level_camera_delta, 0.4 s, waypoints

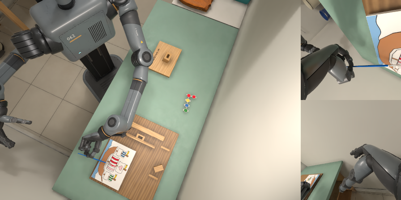R -575 743 42, 74 49 -46, -53 1 -85, 96, tips 17 -13 122, 29 106 124, 6 107 125, -18 107 121. L -288 799 -61, -35 6 -94, 83 -45 -34, 0, tips 17 -38 107, 24 -50 109, 6 -44 69, -13 -41 61. Camera 1654, 1 97 26, 100 -1 0

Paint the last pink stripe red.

R500500500 L490499508500500500501t501497499i500504497m500500500r500500500
